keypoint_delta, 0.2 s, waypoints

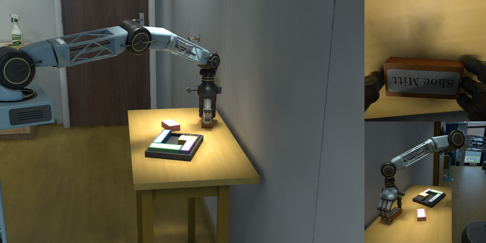R 121 743 2324, 0 100 0, 4 0 100, 110, tips 0 -71 176, 30 64 178, 0 63 178, -30 62 178. Camera 780, 0 31 95, 100 0 0

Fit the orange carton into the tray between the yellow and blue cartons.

R500499500500501505500500496t500506500i500499500m500499500r500499500
